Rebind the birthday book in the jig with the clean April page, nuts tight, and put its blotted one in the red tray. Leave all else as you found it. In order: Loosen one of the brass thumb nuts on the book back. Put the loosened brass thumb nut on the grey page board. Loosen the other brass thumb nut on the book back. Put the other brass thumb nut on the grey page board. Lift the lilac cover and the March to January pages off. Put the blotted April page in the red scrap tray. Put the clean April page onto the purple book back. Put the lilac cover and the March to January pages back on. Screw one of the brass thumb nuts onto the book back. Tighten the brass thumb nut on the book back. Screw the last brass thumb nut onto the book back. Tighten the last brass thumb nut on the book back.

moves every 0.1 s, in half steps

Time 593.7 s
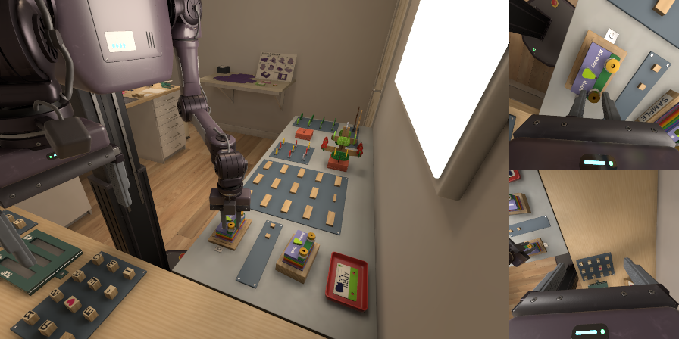C532 R447561309500600500449500414110e380456308 L487636386500600500599500512030e446571466

L499498502499384498500
L499500502499384498500
L501500504500384500500
L501498502500384500500
L501498502500384500500
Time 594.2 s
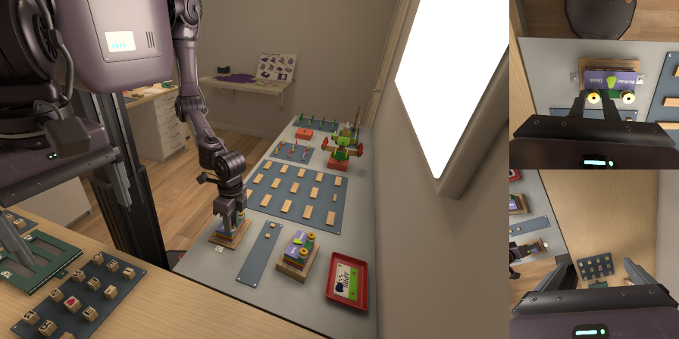C532 R447561309500600500449500414110e380456308 L487636386500600500532500595030e444571464

L499500502500384500500
L499500502500384500500
L499498502500384500500
L499498504500384500500
L501498504500384500500e495496470
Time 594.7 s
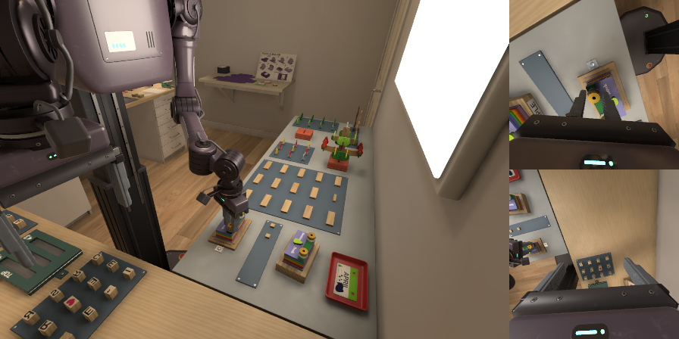C532 R447561309500600500449500414110e380456308 L487636386500600500429500570030e442570457

L501498502500384500500e499498484
L499500502500384500500e502498493
L499500504500382500500e504498499
L499500504500390500483e503498497
L499498502500434500500
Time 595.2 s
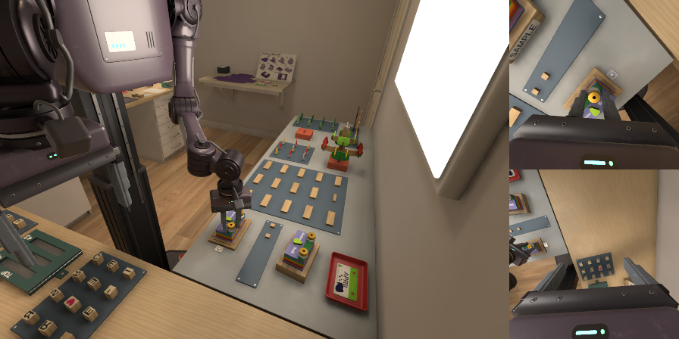C532 R447561309500600500449500414110e380456308 L487636386500600500405500469030e442569455

L501498502500478500500
L501498502
hold
hold
hold
hold
